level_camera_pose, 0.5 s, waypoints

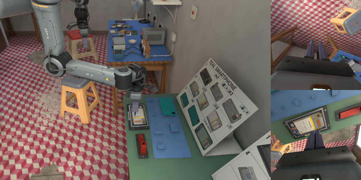R 18 636 736, 0 100 0, -3 0 -100, 7. L -324 530 1259, 0 100 -1, -31 1 95, 15. Base. Camera 721, 2 58 82, 100 -3 0
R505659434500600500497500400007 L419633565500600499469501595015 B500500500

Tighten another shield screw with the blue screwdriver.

R503660434500600500412500452000 L419632565
